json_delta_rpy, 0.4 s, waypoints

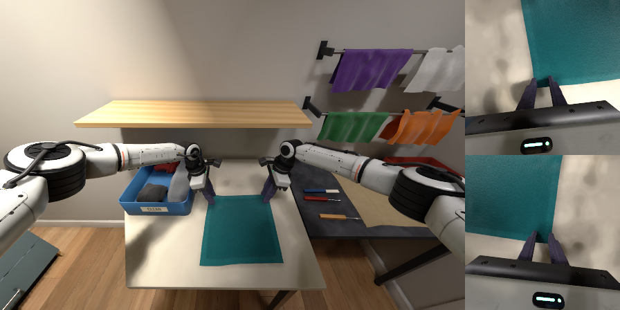R 578 -142 22, -1 22 -97, 100 2 -1, 31. L 572 87 21, 0 -23 -97, -100 -2 0, 31. Base. Head 0 38. Camera 157 0 577, 79 0 -61, 0 -100 0

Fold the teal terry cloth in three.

{"right": {"position": {"x": 0.1, "y": 0.0, "z": -4.3}, "rotation": {"roll": 0.0, "pitch": -0.1, "yaw": 0.0}}, "left": {"position": {"x": 0.1, "y": 0.0, "z": -4.4}}}
